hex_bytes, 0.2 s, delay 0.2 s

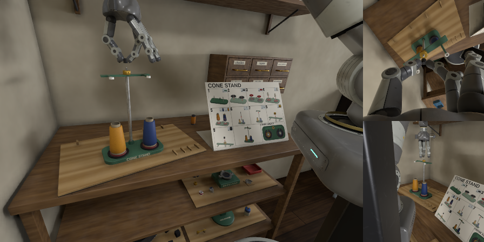R -190 26 621, 0 100 0, 100 0 -9, 9, tips 0 -17 176, 30 105 172, 0 16 178, -30 101 173. Base. Camera 1170, 2 38 93, 100 -5 0

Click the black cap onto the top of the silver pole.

8067F7846800800800FFF800800800800800800800800800800800800800800800
